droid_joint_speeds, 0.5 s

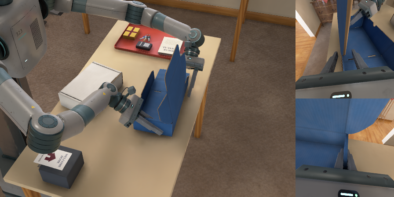R joints 84 32 -107 114 18 -76 101, 726 -123 26, 83 2 -56, 2 -100 0, 9. L joints 69 29 -66 57 120 -72 -76, 759 104 36, -1 -82 -57, -100 2 0, 56. Torso joints 588. Base. Camera 967 -1016 1106, -22 68 -70, 95 30 -1

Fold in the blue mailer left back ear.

[0.00, 0.00, 0.00, 0.00, 0.00, 0.00, 0.00, 1.00, 0.20, 0.23, -0.02, 0.46, -0.07, 0.21, 0.60, 0.45, 0.000, 0.000, 0.000, 0.000]
